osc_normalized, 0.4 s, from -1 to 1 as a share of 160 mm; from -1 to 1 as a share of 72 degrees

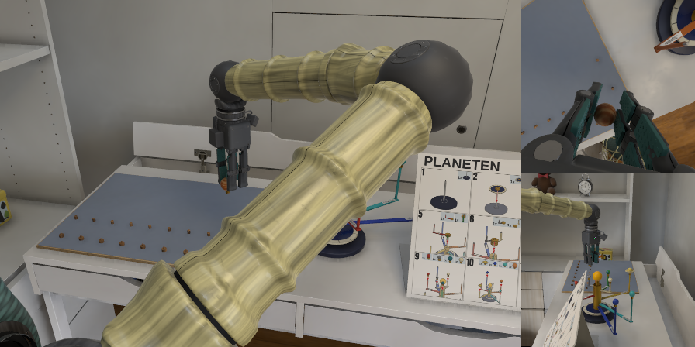R 742 -251 165, 0 0 -100, -77 -64 0, 29. Camera -195 -419 669, 88 10 -46, 11 -99 0

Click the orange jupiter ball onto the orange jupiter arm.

[0.143, -0.529, 0.142, 0.000, 0.000, 0.000, 0.66]
